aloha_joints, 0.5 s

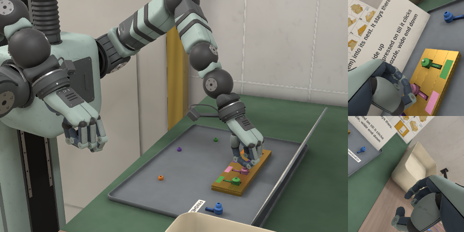R joints 162 59 50 116 74 -11 -38, 452 -308 176, 1 1 -100, 100 0 1, 10, tips 14 23 90, 14 56 92, 6 36 62, -8 34 55. L joints 129 8 40 90 30 -2 -19, 598 44 29, 3 -1 -100, -96 26 -4, 0, tips 14 -34 88, 16 -43 89, 6 -37 56, -8 -34 50. Torso joints 518. Base. Camera 1019 -879 549, -52 78 -36, 84 55 -1
[2.245, 0.133, 0.697, 1.565, 0.530, -0.041, -0.340, 0.00, 0.014, -0.034, 0.088, 0.016, -0.043, 0.089, 0.006, -0.037, 0.056, -0.008, -0.034, 0.050, 2.822, 1.036, 0.867, 2.022, 1.283, -0.189, -0.657, 0.13, 0.014, 0.023, 0.090, 0.014, 0.056, 0.092, 0.006, 0.036, 0.062, -0.008, 0.034, 0.055, 0.518, 0.000, 0.000, 0.000]

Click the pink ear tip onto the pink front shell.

[2.262, 0.120, 0.700, 1.537, 0.547, -0.108, -0.344, 0.15, 0.014, -0.020, 0.092, 0.014, -0.058, 0.091, 0.006, -0.037, 0.060, -0.009, -0.033, 0.055, 2.830, 1.037, 0.870, 2.023, 1.289, -0.194, -0.657, 0.13, 0.014, 0.023, 0.090, 0.014, 0.056, 0.091, 0.006, 0.036, 0.061, -0.008, 0.034, 0.055, 0.517, 0.000, 0.000, 0.000]
